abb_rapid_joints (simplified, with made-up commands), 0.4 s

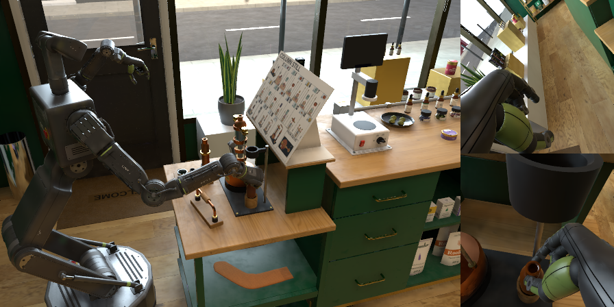R joints 28 35 8 73 44 -64 22, 594 -451 128, 24 43 -87, 87 -49 -1, 9, tips 15 29 124, 16 61 125, 7 45 62, -10 42 56, -22 42 51. L joints 52 59 -15 120 64 -94 27, 470 304 383, 18 -3 -98, -97 17 -18, 31, tips 15 -15 124, 15 -78 125, 6 -43 74, -10 -40 66, -21 -39 59. Torso joints 402. Base. Camera -275 -1538 1074, 50 71 -50, 82 -58 -1
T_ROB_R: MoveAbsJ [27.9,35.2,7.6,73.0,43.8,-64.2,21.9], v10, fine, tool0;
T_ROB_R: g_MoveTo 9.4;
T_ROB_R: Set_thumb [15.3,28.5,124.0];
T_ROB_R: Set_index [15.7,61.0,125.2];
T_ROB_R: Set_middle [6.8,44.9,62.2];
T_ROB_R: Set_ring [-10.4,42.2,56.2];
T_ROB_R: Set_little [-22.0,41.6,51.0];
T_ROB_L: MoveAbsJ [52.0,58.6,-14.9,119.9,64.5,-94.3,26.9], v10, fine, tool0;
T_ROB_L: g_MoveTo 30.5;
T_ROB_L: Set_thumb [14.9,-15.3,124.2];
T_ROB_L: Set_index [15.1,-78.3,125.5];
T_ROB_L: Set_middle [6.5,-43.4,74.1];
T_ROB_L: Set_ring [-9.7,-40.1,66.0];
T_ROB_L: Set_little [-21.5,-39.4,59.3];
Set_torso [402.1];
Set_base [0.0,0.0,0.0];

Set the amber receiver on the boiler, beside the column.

T_ROB_R: MoveAbsJ [27.5,34.9,7.7,72.0,43.9,-63.0,21.0], v30, fine, tool0;
T_ROB_R: g_MoveTo 0.0;
T_ROB_R: Set_thumb [18.3,48.5,118.0];
T_ROB_R: Set_index [18.7,42.4,118.3];
T_ROB_R: Set_middle [6.8,45.0,62.1];
T_ROB_R: Set_ring [-10.6,42.4,56.1];
T_ROB_R: Set_little [-21.3,40.8,51.5];
T_ROB_L: Set_thumb [15.0,-15.4,124.2];
T_ROB_L: Set_index [15.4,-79.2,125.5];
T_ROB_L: Set_middle [6.5,-43.7,73.4];
T_ROB_L: Set_ring [-9.8,-40.0,66.0];
T_ROB_L: Set_little [-21.3,-39.3,59.0];
Set_base [0.1,0.0,0.0];
